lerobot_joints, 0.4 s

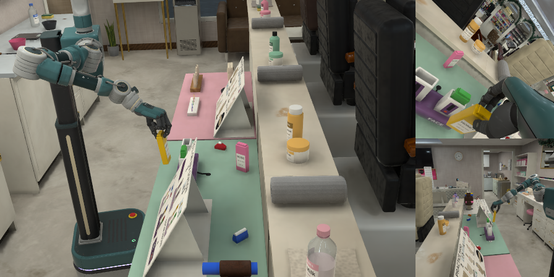R joints 62 126 -88 130 37 -27 59, 320 -505 1027, 17 -18 -97, 94 -28 22, 18, tips 16 26 126, 22 58 125, 4 58 124, -9 40 66, -21 39 60. Torso joints 750. Base. Camera 275 -2109 1812, 12 88 -45, 99 -16 -5
{"j1.pos": 62.1, "j2.pos": 126.3, "j3.pos": -87.7, "j4.pos": 130.1, "j5.pos": 37.0, "j6.pos": -27.3, "j7.pos": 59.0, "grip.pos": 18, "thumb_x.pos": 16.4, "thumb_y.pos": 25.8, "thumb_z.pos": 125.8, "index_x.pos": 21.9, "index_y.pos": 58.1, "index_z.pos": 124.6, "middle_x.pos": 4.1, "middle_y.pos": 58.5, "middle_z.pos": 123.9, "ring_x.pos": -9.5, "ring_y.pos": 39.9, "ring_z.pos": 66.1, "little_x.pos": -21.1, "little_y.pos": 39.2, "little_z.pos": 59.6, "t1.pos": 749.9, "forward.pos": 0.0, "left.pos": 0.0, "turn_left.pos": 0.0}

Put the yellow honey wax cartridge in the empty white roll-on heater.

{"j1.pos": 54.3, "j2.pos": 120.4, "j3.pos": -67.7, "j4.pos": 133.3, "j5.pos": 51.3, "j6.pos": -38.1, "j7.pos": 54.1, "grip.pos": 3, "thumb_x.pos": 16.9, "thumb_y.pos": 54.9, "thumb_z.pos": 116.7, "index_x.pos": 20.0, "index_y.pos": 45.2, "index_z.pos": 120.1, "middle_x.pos": 4.7, "middle_y.pos": 47.9, "middle_z.pos": 118.5, "ring_x.pos": -9.5, "ring_y.pos": 39.8, "ring_z.pos": 66.0, "little_x.pos": -21.1, "little_y.pos": 39.3, "little_z.pos": 59.3, "t1.pos": 749.4, "forward.pos": 0.0, "left.pos": 0.0, "turn_left.pos": 0.0}
